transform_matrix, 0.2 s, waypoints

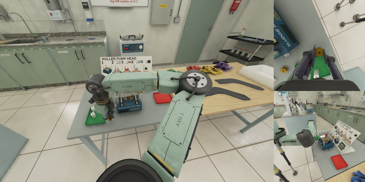R 571 92 842, -1 0 -100, -90 44 0, 25. Base. Camera 240 -15 1311, 75 -13 -65, -18 -98 0
matrix: -0.441 -0.897 -0.005 0.571 -0.897 0.441 -0.003 0.092 0.005 0.003 -1.000 0.842; gripper: 0.025
base: 0.000 0.000 0.000

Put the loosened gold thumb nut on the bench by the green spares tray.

matrix: -0.751 -0.660 -0.006 0.570 -0.660 0.751 -0.001 0.093 0.005 0.003 -1.000 0.811; gripper: 0.018
